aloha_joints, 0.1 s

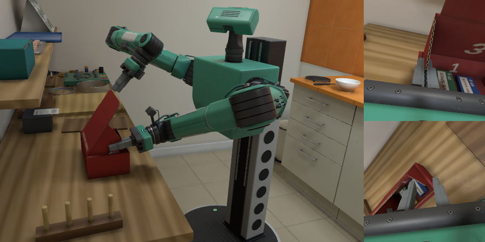R joints 115 32 -88 123 -102 100 -46, 522 -102 229, 62 -14 -77, -60 -72 -35, 31. L joints 108 39 -125 129 1 -74 115, 623 127 100, 97 -16 -19, -16 -99 0, 2. Torso joints 524. Base. Camera 916 1038 538, -48 -80 -34, -86 50 4
[1.879, 0.676, -2.181, 2.251, 0.009, -1.298, 2.009, 0.02, 2.014, 0.554, -1.528, 2.152, -1.778, 1.752, -0.794, 0.29, 0.524, 0.000, 0.000, 0.000]

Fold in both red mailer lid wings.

[1.876, 0.677, -2.180, 2.251, 0.001, -1.300, 2.015, 0.00, 2.028, 0.530, -1.451, 1.967, -1.598, 1.772, -0.659, 0.30, 0.524, 0.000, 0.000, 0.000]
